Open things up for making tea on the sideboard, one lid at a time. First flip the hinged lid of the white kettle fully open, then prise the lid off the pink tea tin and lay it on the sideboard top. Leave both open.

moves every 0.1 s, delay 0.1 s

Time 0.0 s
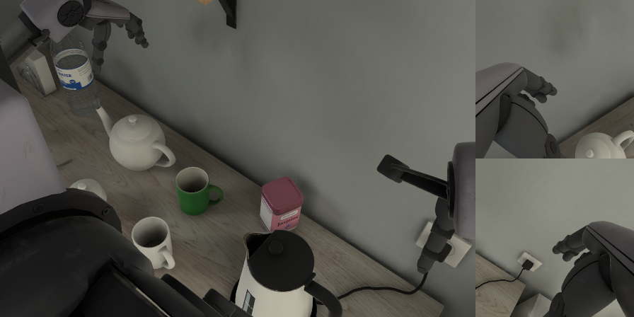C549 R562616328500600500563500578096t515488623i526605624m505606625r484606622l460602603e554603236 L441645447500600500437500422096t515512623i526395624m505394625r484394622l460398603e376628372

hold
B498503500
B494512500
B487525500
B481538500
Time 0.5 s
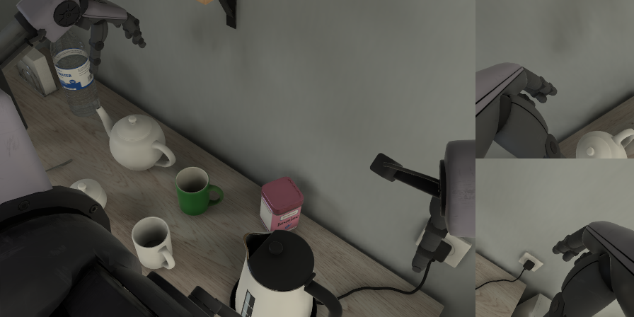C549 R559616328500600500563500578096t515488623i526605624m505606625r484606622l460602603e552603236 L438645447500600500437500422096t515512623i526395624m505394625r484394622l460398603e374628372

B477547500
B474553501
B471556501
B471556500
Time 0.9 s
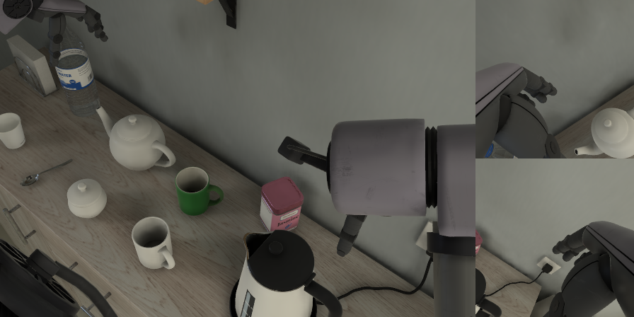C549 R537616333500600500563500578096t515488623i526605624m505606625r484606622l460602603e532603241 L416645452500600500437500422096t515512623i526395624m505394625r484394622l460398603e354628376

B473553500
B476548500
B481538500
B487526500
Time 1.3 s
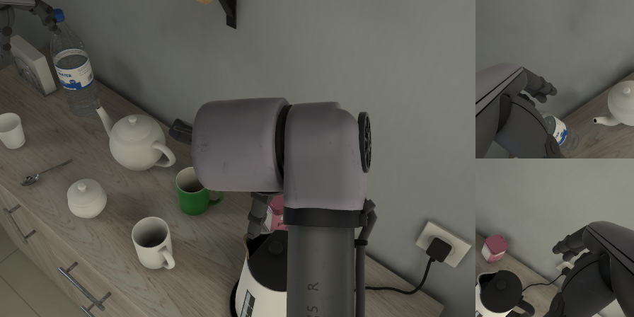C549 R513616339500600500563500578096t515488623i526605624m505606625r484606622l460602603e507603246 L391645458500600500437500422096t515512623i526395624m505394625r484394622l460398603e329628382

B493514500
hold
hold
hold
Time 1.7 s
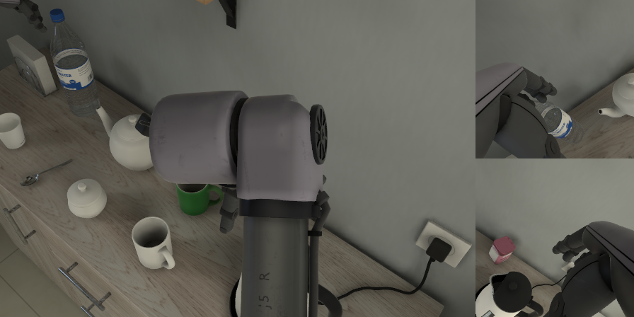C549 R507616340500600500563500578096t515488623i526605624m505606625r484606622l460602603e499603248 L385645459500600500437500422096t515512623i526395624m505394625r484394622l460398603e320628384

hold
hold
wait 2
R500504500e500504500 L500504500e500504500
R500511500e500511500 L500511500e500511500
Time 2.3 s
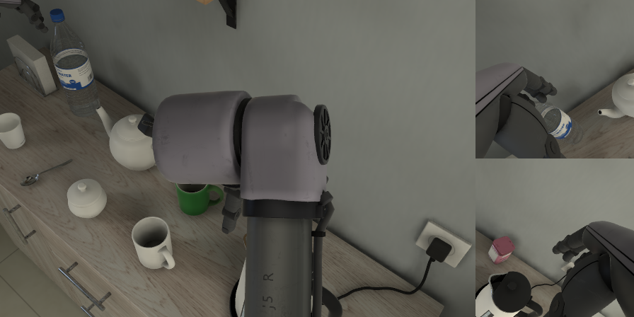C549 R507616340500600500563500578096t515488623i526605624m505606625r484606622l460602603e499603248 L386645459500600500437500422096t515512623i526395624m505394625r484394622l460398603e321628383

R500518500e500518500 L500519500e500518500
R500523500e499522499 L500523500e500521499
R500527500e498524498 L500527500e501523497
R500525500e499522499 L500525500e500522498
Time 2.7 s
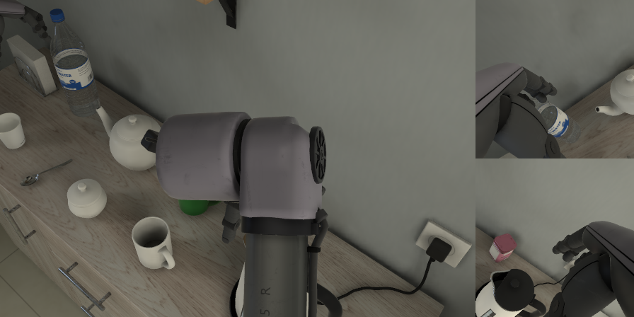C549 R507623340500600500563500578096t515488623i526605624m505606625r484606622l460602603e499609248 L386652459500600500437500422096t515512623i526395624m505394625r484394622l460398603e321634383

R500521500e500521500 L500521500e500521500
R500520500e500520500 L500519500e500520500
R500520500e500520500 L500520500e500520500
R500520500e500520500 L500520500e500520500
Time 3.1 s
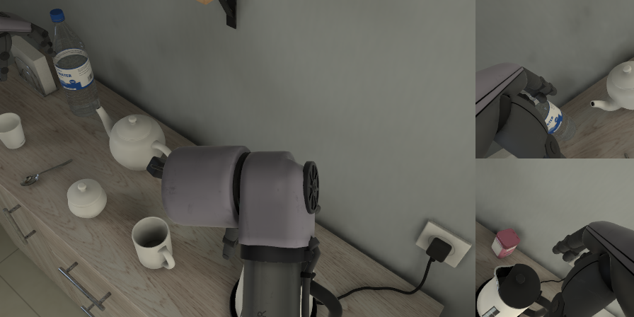C549 R507633340500600500563500578096t515488623i526605624m505606625r484606622l460602603e499619247 L386662459500600500437500422096t515512623i526395624m505394625r484394622l460398603e321644383

R500519500e501520500 L500519500e500520501
R500520500e501521500 L500520500e499521501
R500518500e502520501 L500518500e499520502
R500512500e503516502 L500512500e499516503
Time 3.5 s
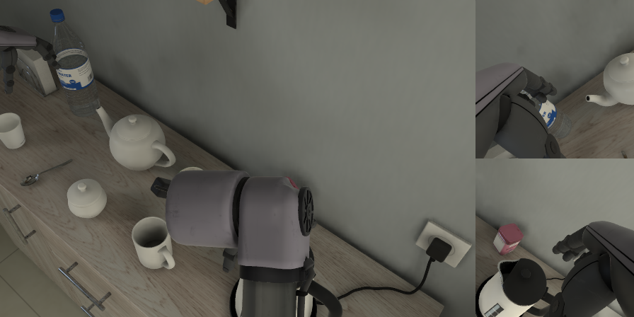C549 R507642340500600500563500578096t515488623i526605624m505606625r484606622l460602603e499628247 L386671459500600500437500422096t515512623i526395624m505394625r484394622l460398603e321652383

hold
hold
hold
hold
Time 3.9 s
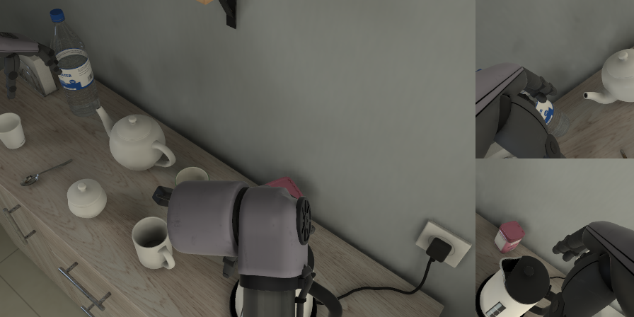C549 R507644340500600500563500578096t515488623i526605624m505606625r484606622l460602603e499631248 L386674459500600500437500422096t515512623i526395624m505394625r484394622l460398603e321656384

hold
R505510506501502501500t500502501i500498501m500498500r500498500l500498501
R512521514501505502500t500505501i499495501m500494500r501494500l501496502
R517532522502508502500t500509501i499491501m500491500r501491500l501494503
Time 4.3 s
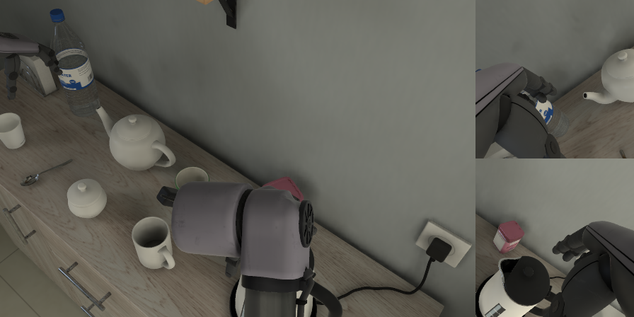C549 R509647341499600501565500576096t515489623i526604625m505605625r484605622l461601604e499633249 L386674459500600500437500422096t515512623i526395624m505394625r484394622l460398603e321656383

R520537527502509502500t500510501i499490500m500489500r501490500l501493503
R518536525502509502500t500511500i499490500m500489500r501489500l501494503
R514528520501508502500t500511500i499490500m500489500r501489500l501494503
R511520513501505501500t500511500i499490500m500489500r501489500l501493502
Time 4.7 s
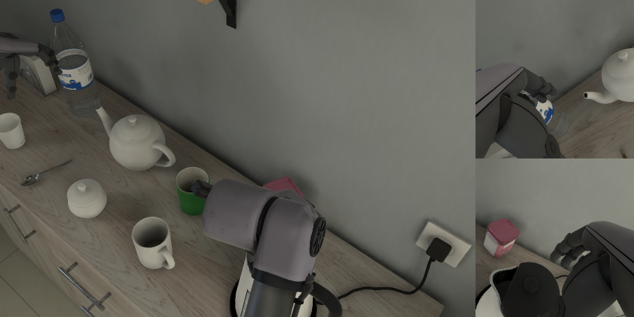C549 R516661352495600503574501568076t515502625i525592626m505592625r485592622l462594607e489647260 L386674459500600500437500422096t515512623i526395624m505394625r484394622l460398603e321657383

R507513509501503500500t500504500i500497500m500498500r501494500l502492502
R503506505t500515500i499493500m500496500r500496500l502493501
R501502502t500501500i500499500l501497500
Rt500503500i500498500m500498500l500498500
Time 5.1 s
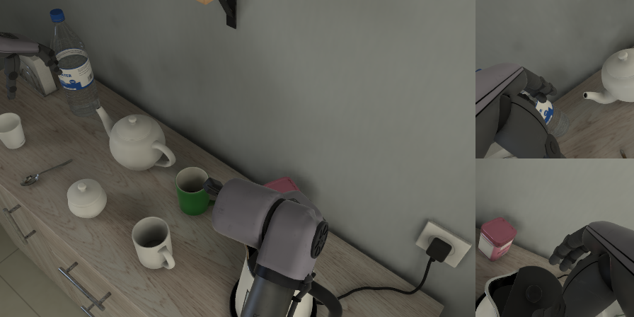C549 R519666355495600504576501565061t515510625i524585626m505586625r486584622l464585610e485652265 L386674459500600500437500422096t515512623i526395624m505394625r484394622l460398603e321657383

Rt500496500i500500499m500498500r500499500l500499500
Ri500499500
hold
hold
R501500500
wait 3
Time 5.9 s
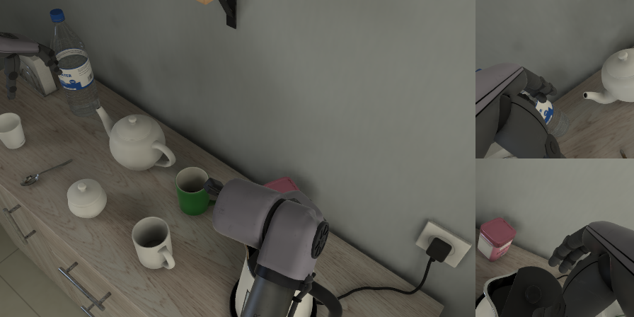C549 R519666355495600504576501565056t515511625i524582626m505583625r486583622l464583610e485652265 L386674459500600500437500422096t515512623i526395624m505394625r484394622l460398603e321656383

R500509500t500503500i500497500m500496500r500497500l501497500
R500519500500501500500t500504500i500495500m500495500r500495500l501496500
R499525500m500495500l501496500
R500524500t500504500i500495500m500495500r500495500l501496500
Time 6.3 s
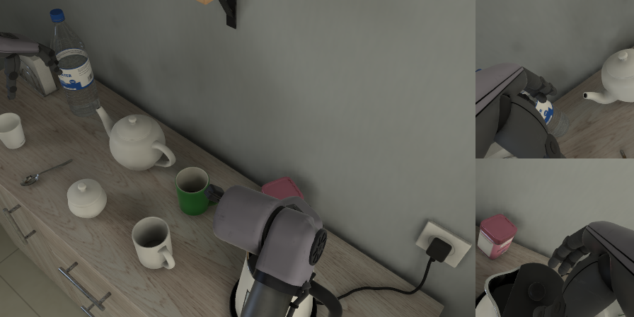C549 R519670355495600504576501564052t515513625i523580626m505580625r486580622l465580610e483653265 L386674459500600500437500422096t515512623i526395624m505394625r484394622l460398603e321656383

R500519500t500504500m500496500r500496500l501496500
R500512500t500500499i500499500m500499500 L500500500
R500506500t500507499i500496499m500498499
Rt500501500i500499500m500499500
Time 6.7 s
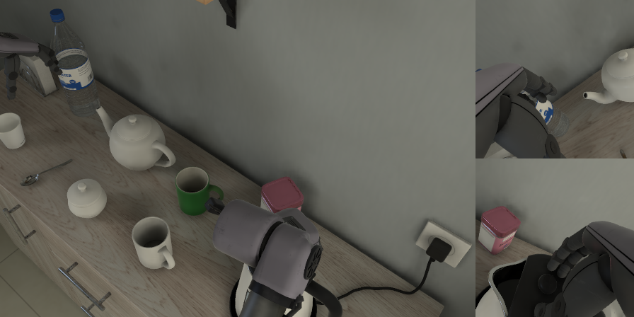C549 R519678355495600504577501564043t515517625i523575626m505575625r487575622l466576610e479655264 L386674459500600500437500422096t515512623i526395624m505394625r484394622l460398603e321656383

Rt500503500i500498500
Rt500499500i500501500
Rt501507500i499494500
Rt502512500i500495500
Ri499490498
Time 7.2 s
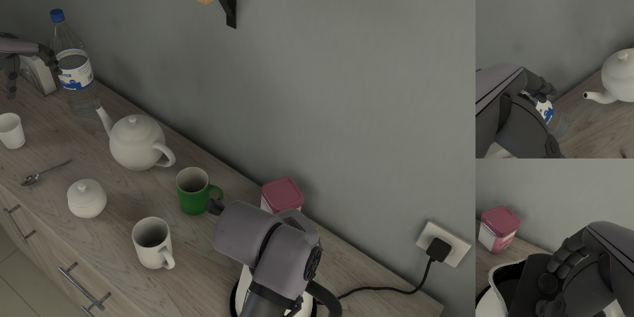C549 R519678355495600504577501564035t516522624i523571625m505574625r487575622l466575610e479655264 L386674459500600500437500422096t515512623i526395624m505394625r484394622l460398603e321656383

Rt501508500i499490497
Rt501505500i499490497
Rt501508499i499490497
Rt502511498
Rt502514497i499491497
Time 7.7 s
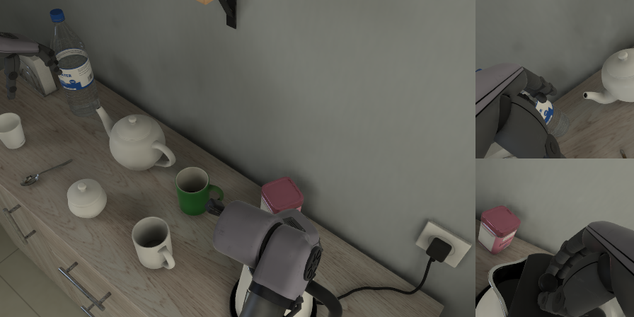C549 R519678355495600504577501564023t517530625i522562623m505574625r487575622l466575610e479655264 L386674459500600500437500422096t515512623i526395624m505394625r484394622l460398603e321656383

Rt502514497
hold
Rt502511497
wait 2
R502496499501500502500
R503491498503500504500
R506486496505500506500t500501499
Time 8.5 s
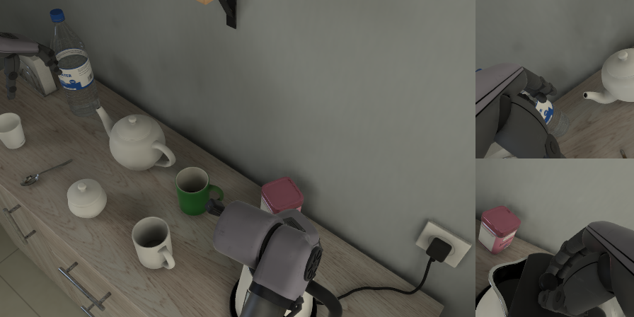C549 R519678355495600505577501564022t517532625i522563624m505574625r487575622l466575610e480655263 L386674459500600500437500422096t515512623i526395624m505394625r484394622l460398603e321656383

R508483494507500508500
R510484492507500508500
R511485491507500508500
R512487490507500508500t501505498
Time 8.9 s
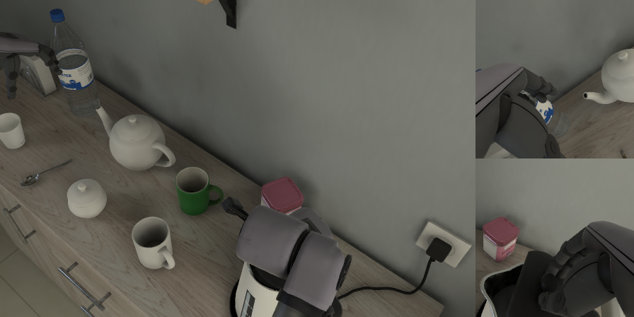C549 R522672353484598513576504565023t516530625i522561623m505574625r487575622l466575610e487648257 L386674459500600500437500422096t515512623i526395624m505394625r484394622l460398603e321656383

R513488489507500508500t502507498
R514490487507500508500
R515492487507500508500
R516494487507500508500
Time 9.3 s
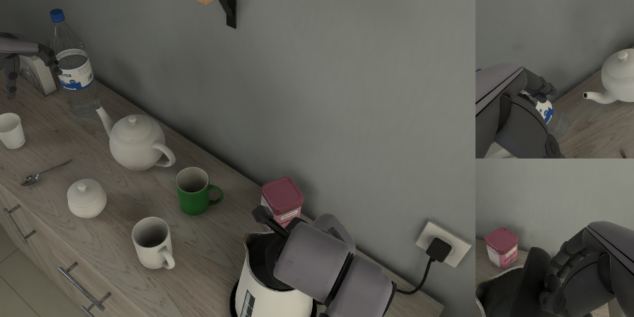C549 R527667349472593523576507565022t516531624i522561623m505574625r487575622l466575610e493639248 L386674459500600500437500422096t515512623i526395624m505394625r484394622l460398603e321656383

R516496487507500508500
R514498488506500507500
R512498490505501506500
R509499492504501504500
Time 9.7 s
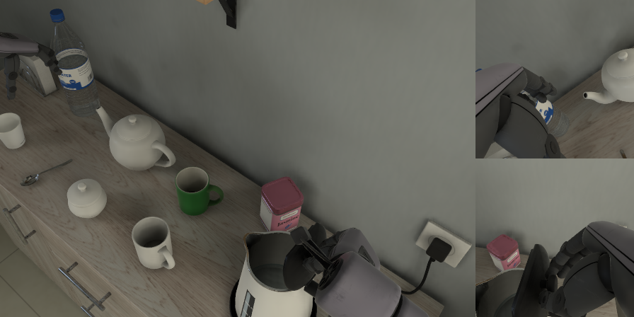C549 R533665344461587531574509566021t517531624i522560623m505574625r487575622l466575610e496633243 L386674459500600500437500422096t515512623i526395624m505394625r484394622l460398603e321656383

R507499494503500502500
R504500496501500501500
hold
hold
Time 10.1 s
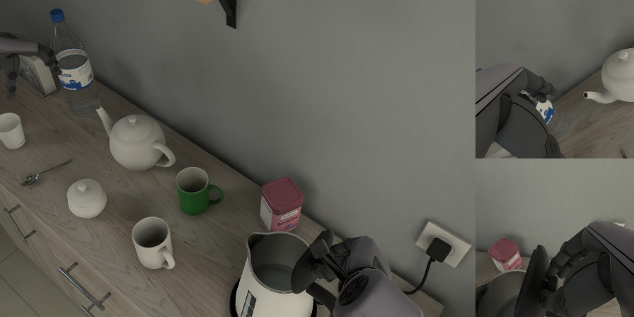C549 R535664342458584535574510566020t516532624i522560623m505574625r487575622l466575610e496631241 L386674459500600500437500422096t515512623i526395624m505394625r484394622l460398603e321656383

R501501500t501501500i500495498 L505506496505498498500
Rt500501500i500498499 L510513492510496496500
R501500498500500500500t499500500i500501500 L514519485515495493500
R502498498t500500499m500501500r500501500l500501500 L515521482519494491500
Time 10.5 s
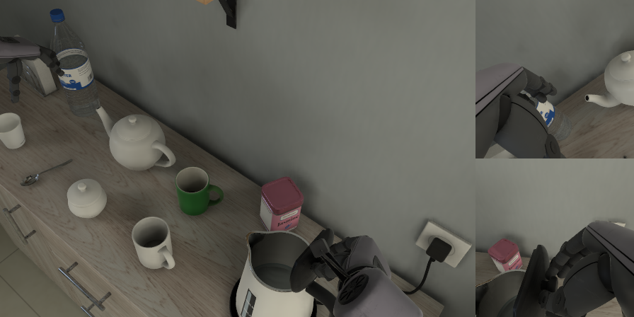C549 R535665342458584535574510566021t517531624i522559623m505574625r487575622l466575610e496632241 L387675458502600505439505421096t515512623i526395624m505394625r484394622l460398603e323660377

R503491497t500499500i500501500m500502500r500502500l500502500 L516523479521495488500
R506482495t500499500i500501500 L517522478521497487500
R507471496502501499500t500498500i500502500m500504500r500504500l499504500 L519522477520501486500
R505465500505502499500t499490500i501510501m500506500r499506500l499507500 L520522476519504486500
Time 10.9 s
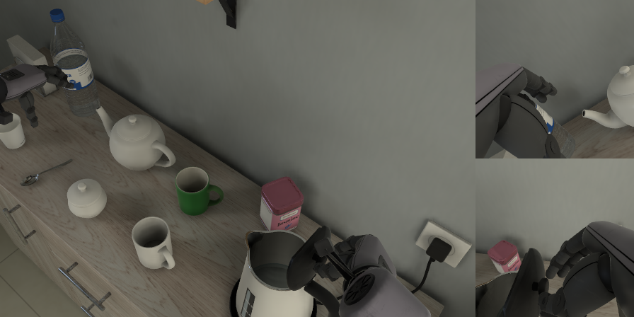C549 R537661341458584535574510566024t516530624i522562623m505576625r487576622l466577610e497629240 L395685451517592536449539424096t515512623i526395624m505394625r484394622l460398603e330668350

R498467512509503499500t499486500i501515502m500509500r499509500l498508500 L521523475517507485500
R491474524513504498500t499484500i502517502m500511500r499510500l498509499 L521523475516510484500
R483485533515505498500t500486500i501515501m500511500r499511500l498509498 L520522478514513483500
R478495535515505499500t500487500i501513501m500511500r499511500l498509497 L518519481512515484500
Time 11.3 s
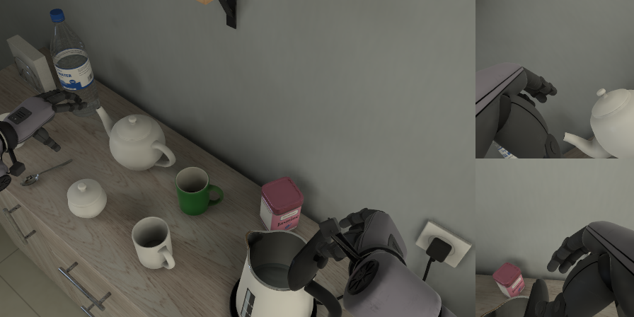C549 R537647346461580546577500564048t515517624i523576625m505585625r486585622l464586609e500624238 L405693441538575554453567442096t515512623i526395624m505394625r484394622l460398603e334667333

R476502535514504500500t500488500i501512500m500511500r499511500l498509497 L521514486508518486500
R475505534514504500500t500488500i501512500m500511500r499510500l498509496 L525507490505522490500
R474507534514504499500t500488500i501511500m500511500r499508500l498508496 L533499492502524496500
R473510533514505500500t500488500i501511500r499507500 L539493491499525502500
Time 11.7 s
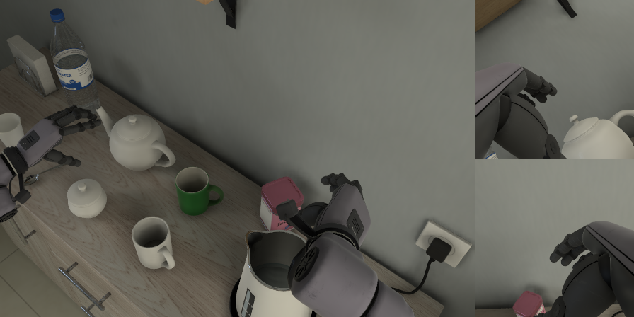C549 R527646361465568564581487557078t515502624i525592626m505599626r485599622l461598606e493636244 L416698434564558551456582463096t515512623i526395624m505394625r484394622l460398603e335668337

R474512532513505501500t500490499l499504498 L546488487496524507500
R475514532513506501500i501506499 L550486484495522511500
R477516532513507501500 L554485480495519514500
R479518532512507502500 L556484478496517517500
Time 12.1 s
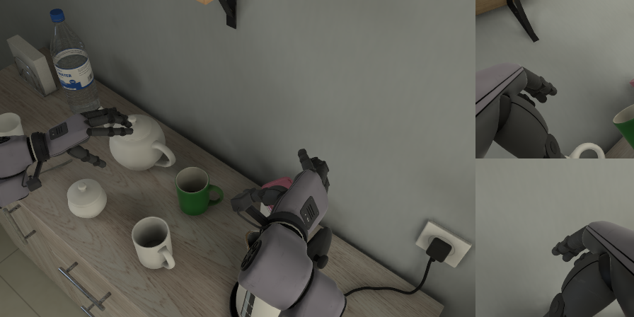C549 R516651375471554579585477547096t515489623i526603625m505606626r484606622l460601604e479653254 L435694428572565526439576478096t515512623i526395624m505394625r484394622l460398603e340669350

R484519533511508503500 L555481478497514519500
R487521534510509504500 L554479478497512520500
R492518529507507504500 L541481483496508518500
R496516523505505504500 L530482487496506515500
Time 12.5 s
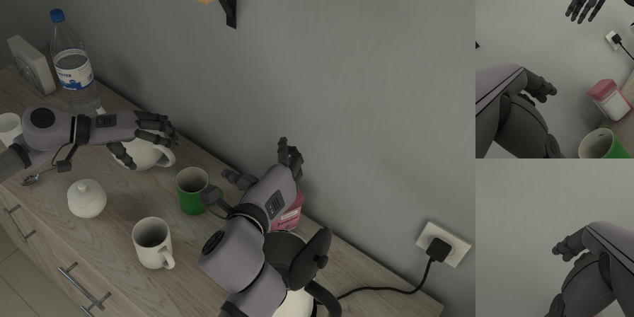C549 R509658390479539590591474533096t515488623i526604625m505606626r484606622l460602603e460665270 L458688418555583509418556490096t515512623i526394624m505394625r484394622l460398603e355668358

R499511517503504503500 L520486491497504511500
R499507512502503502500 L513489495498503507500
R499504505 L506494497
R500502501
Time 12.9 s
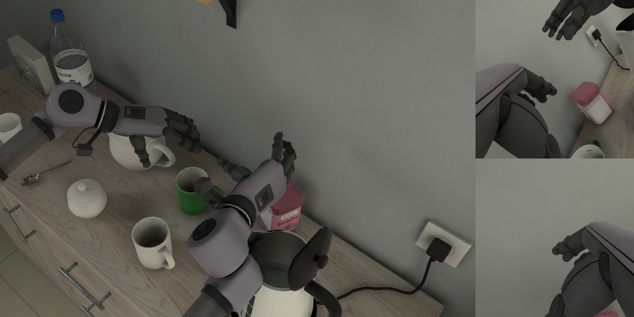C549 R508663398483533593594477526096t515488623i526604625m505606626r484606622l460602603e452667280 L467682413540591503409540493096t515512623i526394624m505394625r484394622l460398603e367666362

L500500500500500500500
hold
hold
hold
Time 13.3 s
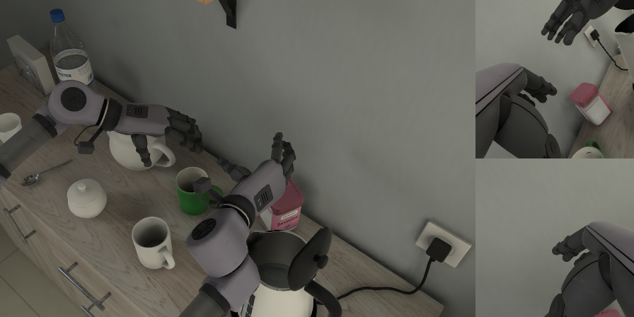C549 R508663398483533593594477526096t515488623i526604625m505606626r484606622l460602603e451667280 L467682413540592502408540493096t515512623i526395624m505394625r484394622l460398603e368665362

B501502497
B503509490
B506520479
B509531468
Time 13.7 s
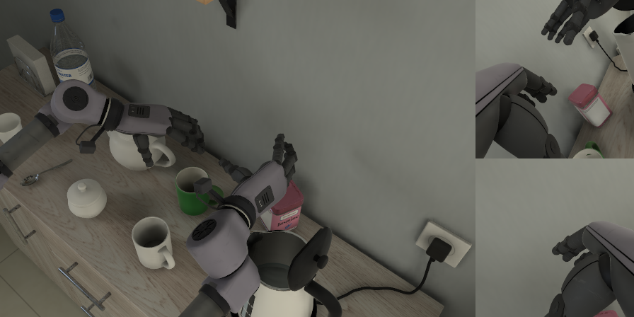C549 R509663397485533593594477524096t515488623i526604625m505606626r484606622l460602603e451667280 L468682413540592501408540495096t515512623i526395624m505394625r484394622l460398603e368665364

B511541458
B514549449
B517556441
B519561437
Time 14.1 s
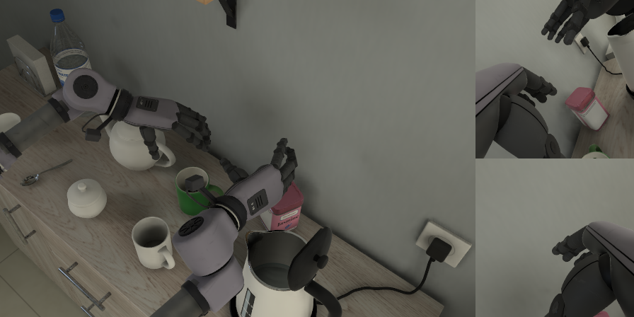C549 R509663396495533594596477513096t515488623i526604625m505606626r484606622l460602603e438667287 L471682416540592497408540505096t515512623i526395624m505394625r484394622l460398603e365665379

B520564433
L500499500 B521566431
B521565431
B520562434
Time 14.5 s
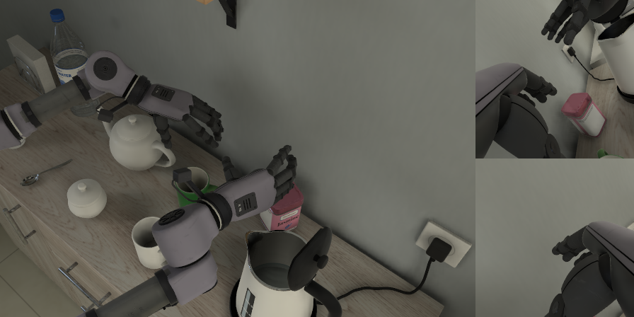C549 R510663394516533593597477492096t515488623i526604625m505606626r484606622l460602603e419667301 L477682422538592489412540525096t515512623i526395624m505394625r484394622l460398603e366665405

B519557439
B517552445
B514546451
B511537461
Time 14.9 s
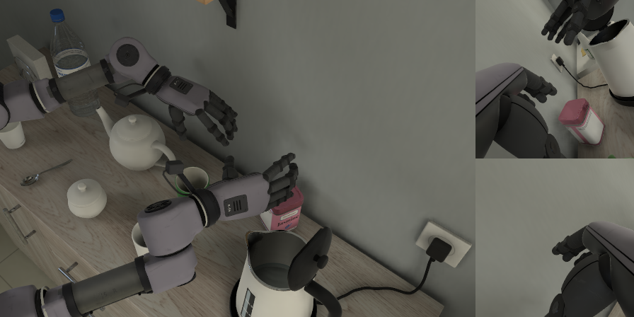C549 R511663392532533589594477475096t515488623i526604625m505606626r484606622l460602603e405667317 L484682425535592482418540540096t515512623i526395624m505394625r484394622l460398603e372665430

B508527472
B505517482
hold
hold
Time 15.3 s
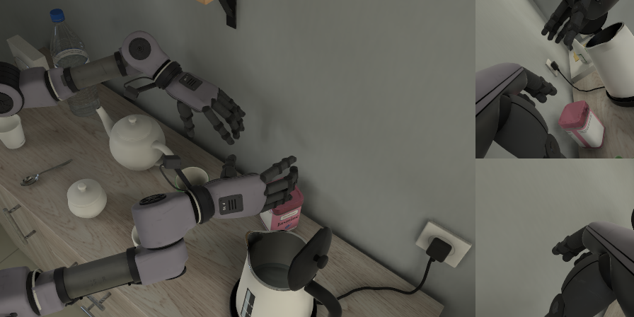C549 R512663392539533586592477468096t515488623i526604625m505606626r484606622l460602603e398667326 L487682427534592480421540546096t515512623i526395624m505394625r484394622l460398603e376665441

hold
hold
hold
hold
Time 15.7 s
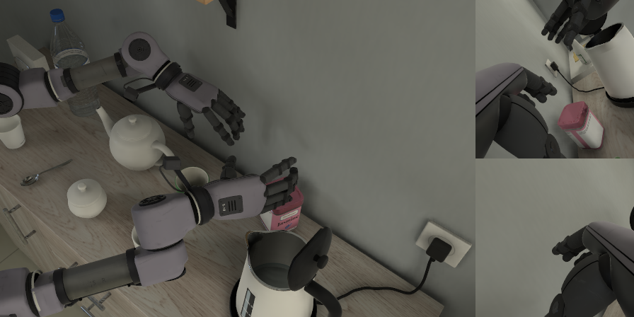C549 R512663391538533586592477468096t515488623i526604625m505606626r484606622l460602603e398667325 L487682426534592479421540546096t515512623i526395624m505394625r484394622l460398603e376665441

hold
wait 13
R496509509499499503500 L511509500497502501500
R493519519497499506500 L524518497494503503500
R494531528498502507500 L533526487495504506500
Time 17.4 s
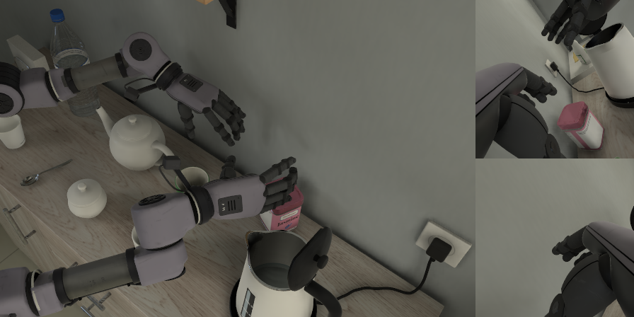C549 R511665392537534586592478469096t515488623i526604625m505606626r484606622l460602603e398668326 L488683426533592477421540547096t515512623i526395624m505394625r484394622l460398603e378665442

R498541529499508506500 L536530474498506509500
R507548520502515503500 L529526463505508513500
R516548511504519499500 L522517459510510516500
R518540502504519497500 L514505466512510515500
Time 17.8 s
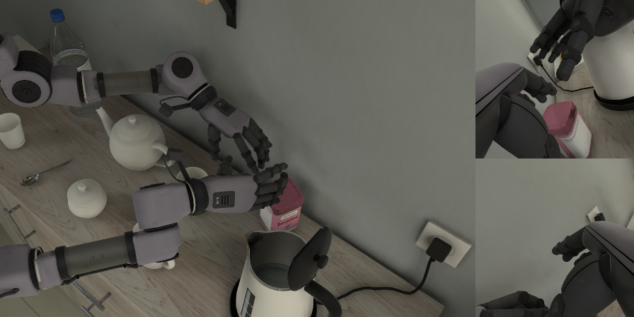C549 R511681403544538581590485458096t515488623i526604625m505606626r484606622l460602603e395668339 L501695417519594473421531552096t515512623i526395624m505394625r484394622l460398603e396656440

R514531496502517496500 L508498478510509512500
R509521495501512497500 L503495489507506508500
R505513496501508498500 L501495494505503506500
R503507497
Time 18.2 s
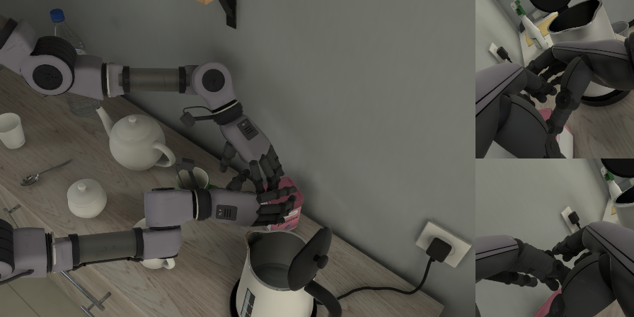C549 R517694402563532571577483438096t515488623i526604625m505606626r484606622l460602603e400666347 L504696407498599486424508565096t515512623i526395624m505394625r484394622l460398603e410645437

L500498499501501501500
L499500500
hold
hold
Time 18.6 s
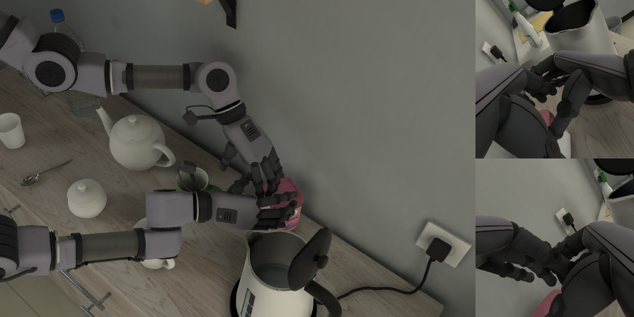C549 R518696402566531568575483436096t515488623i526604625m505606626r484606622l460602603e401666348 L504695406495599488425504567096t515512623i526395624m505394625r484394622l460398603e412643437

hold
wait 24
R502507498500499503500
R504516496499497506500
R505525498499496510500
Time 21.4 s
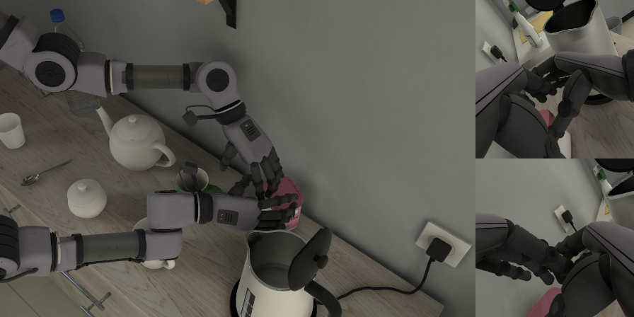C549 R518697401565532569575484436096t515488623i526604625m505606626r484606622l460602603e401666347 L504695406495599488425504566096t515512623i526395624m505394625r484394622l460398603e412643437

R506532501499495513500
R507533506500497513500
R508532509500499513500
R508529512500502512500
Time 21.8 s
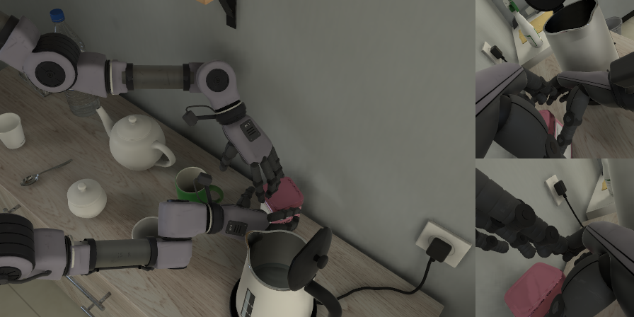C549 R521711402554543572580498441096t515488623i526604625m505606626r484606622l460602603e408664346 L504695406495599488425504566096t515512623i526394624m505394625r484394622l460398603e412643437

R508525511500504510500
R507518509500505507500
R505512507499505504500
R503507504499504503500
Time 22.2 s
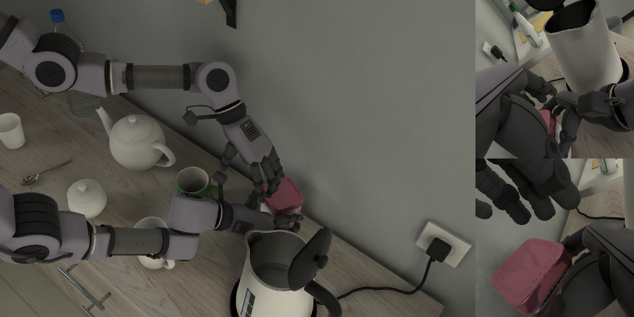C549 R524720407552549570577508437096t515488623i526604625m505606626r484606622l460602603e418658352 L505695406495599488425504566096t515512623i526395624m505394625r484394622l460398603e412643437

hold
hold
hold
hold
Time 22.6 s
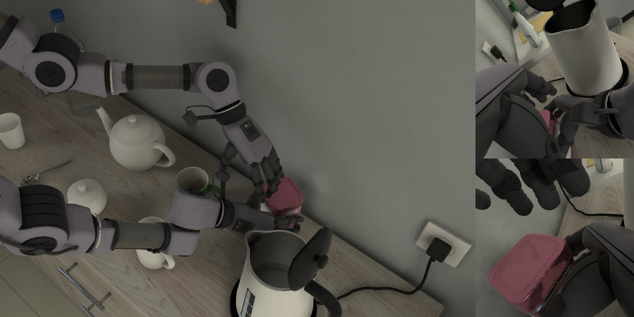C549 R524722407553551568575509435096t515488623i526604625m505606626r484606622l460602603e421656355 L504695406495599488425504566096t515512623i526395624m505394625r484394622l460398603e412643437

Rt500508502i500497501m500497500r500497500l501498501
Rt500511502i499493501m500493500r501493500l501495503
Rt500514501i499490500m500490500r501490500l502493504
Rt500511500i499491500m500489500r501490500l501493503
Rt500497500m500489500r501490500l501493503
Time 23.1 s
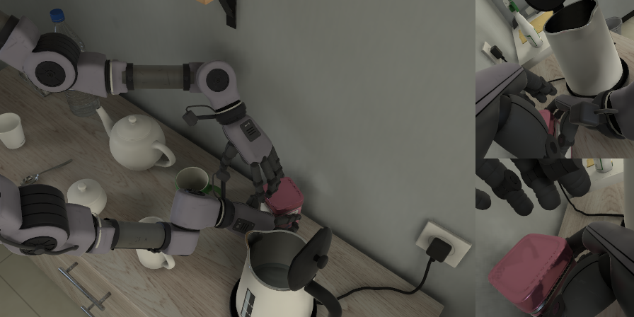C549 R524722407553551568575509435082t515500625i525595627m505598626r485598622l461597606e421656355 L504695406495599488425504566096t515512623i526395624m505394625r484394622l460398603e412643437

Rt500494500i501508499m500489500r501489500l501494502
Rt500497500i501506500m500498500r501494500l501495501
Rt501520500i500494500m500502499r500499500l500499500
Rt501535499i499482501m500500499
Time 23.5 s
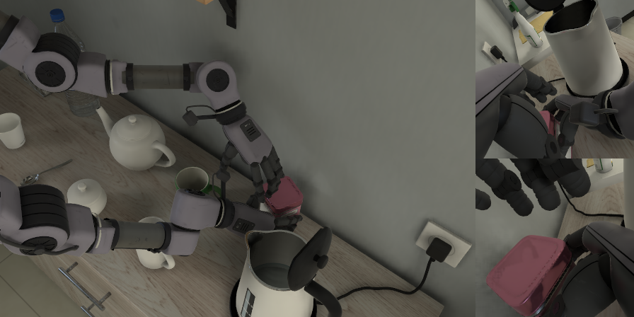C549 R524722407553551568575509435085t515496625i525601626m505590626r486587622l464585610e421656355 L504695406495599488425504566096t515512623i526394624m505394625r484394622l460398603e412643437

Rt502540496i498478501m500494500r500500499
Rt502530497m500490500r500493500
Rt502529496i499480500m500487499l499503499
Rr501491500
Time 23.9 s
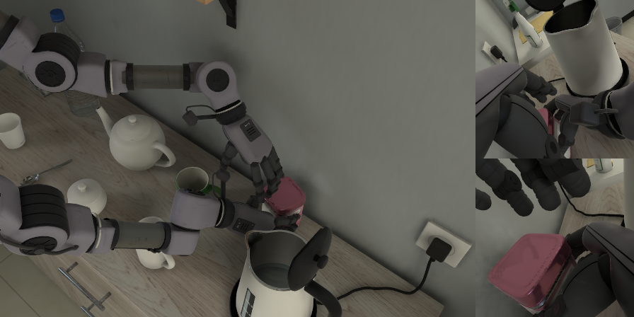C549 R524721407553551568575509435071t514507625i525594626m505593625r485590622l464585610e421656355 L504695406495599488425504566096t515512623i526395624m505394625r484394622l460398603e412643437

Rt503530496
Ri499482500m500489499
hold
hold
R499500501
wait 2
